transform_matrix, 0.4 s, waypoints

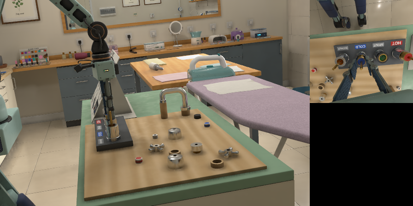R 410 96 109, 1 0 -100, -16 99 0, 31. Base. Camera 365 -1171 436, 16 96 -24, 98 -19 -10
matrix: -0.988 -0.156 0.007 0.410 -0.156 0.988 0.000 0.096 -0.007 -0.002 -1.000 0.109; gripper: 0.031
base: 0.000 0.000 0.000

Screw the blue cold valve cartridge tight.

matrix: -0.993 -0.121 0.007 0.410 -0.121 0.993 -0.001 0.096 -0.007 -0.002 -1.000 0.108; gripper: 0.042
